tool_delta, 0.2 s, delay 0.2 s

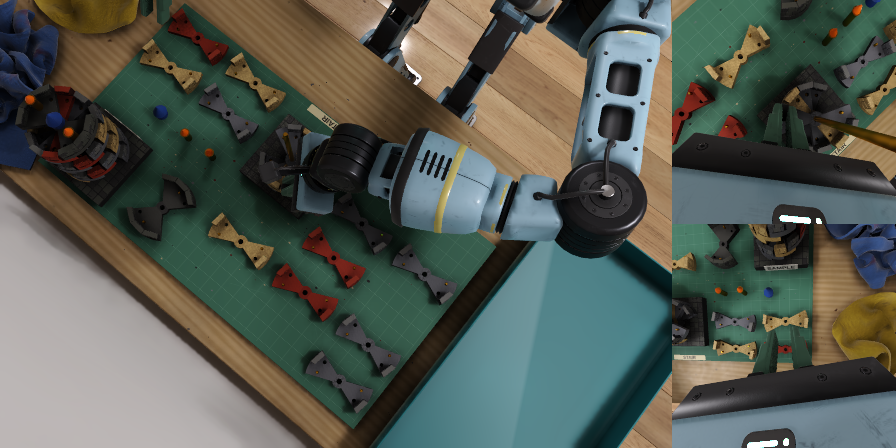R -285 919 503, -20 90 -38, -88 0 47, 18. L -79 1000 243, -44 90 4, 8 0 100, 7. Base. Camera 1080, -1 98 18, 100 1 0

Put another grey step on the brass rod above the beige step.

R500500500 L500500500500500500511 B500500500
